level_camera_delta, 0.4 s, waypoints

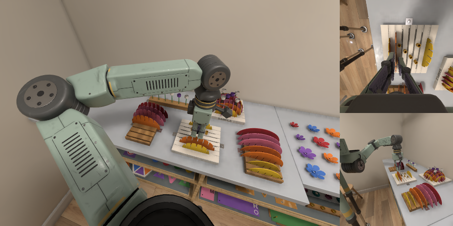R 105 405 312, 0 100 0, 30 0 95, 8. Base. Camera 514, 0 70 72, 100 0 0

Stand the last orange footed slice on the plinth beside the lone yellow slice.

R361481572500499500506 B500500500
